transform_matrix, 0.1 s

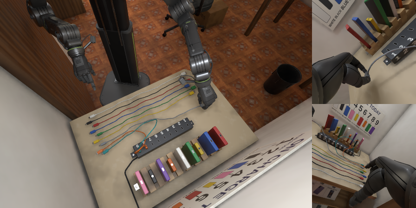R 407 81 142, 18 24 -96, 88 39 26, 60, tips 13 -11 103, 13 88 104, 5 36 63, -9 33 56, -18 33 50. L 417 565 84, -5 5 -100, -80 -61 1, 4, tips 12 -29 104, 13 -53 105, 5 -37 55, -8 -35 49, -18 -34 44. Base. Camera 763 405 759, -42 -6 -90, -16 99 1
right matrix: -0.432 0.884 0.178 0.407 0.891 0.387 0.237 0.081 0.141 0.261 -0.955 0.142; gripper: 0.060; thumb: 0.013 -0.011 0.103; index: 0.013 0.088 0.104; middle: 0.005 0.036 0.063; ring: -0.009 0.033 0.056; little: -0.018 0.033 0.050
left matrix: 0.603 -0.796 -0.053 0.417 -0.794 -0.605 0.052 0.565 -0.073 0.011 -0.997 0.084; gripper: 0.004; thumb: 0.012 -0.029 0.104; index: 0.013 -0.053 0.105; middle: 0.005 -0.037 0.055; ring: -0.008 -0.035 0.049; little: -0.018 -0.034 0.044
base: 0.000 0.000 0.000

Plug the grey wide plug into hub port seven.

right matrix: -0.432 0.884 0.177 0.407 0.891 0.387 0.238 0.081 0.141 0.261 -0.955 0.142; thumb: 0.013 -0.010 0.103; index: 0.013 0.089 0.104; middle: 0.006 0.037 0.063; ring: -0.009 0.034 0.056
left matrix: 0.600 -0.797 0.069 0.447 -0.790 -0.604 -0.105 0.553 0.125 0.008 -0.992 0.092; gripper: 0.000; thumb: 0.013 -0.040 0.101; index: 0.015 -0.041 0.102; middle: 0.005 -0.038 0.054; ring: -0.009 -0.036 0.048
